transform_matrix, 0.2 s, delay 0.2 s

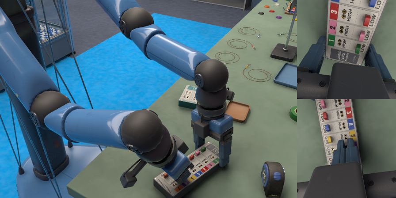R 690 -184 47, 16 47 -87, 95 -31 1, 5. L 715 -63 22, 13 -4 -99, -94 31 -14, 71. Camera 885 -618 592, -45 68 -58, 84 54 -1
right matrix: 0.265 0.951 0.159 0.690 0.825 -0.309 0.474 -0.184 0.499 0.005 -0.866 0.047; gripper: 0.005
left matrix: -0.308 -0.942 0.134 0.715 -0.951 0.306 -0.037 -0.063 -0.006 -0.139 -0.990 0.022; gripper: 0.071

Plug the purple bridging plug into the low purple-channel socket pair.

right matrix: 0.268 0.951 0.153 0.692 0.825 -0.308 0.474 -0.184 0.498 -0.001 -0.867 0.055; gripper: 0.000
left matrix: -0.309 -0.941 0.135 0.714 -0.951 0.308 -0.029 -0.063 -0.014 -0.137 -0.990 0.005; gripper: 0.062
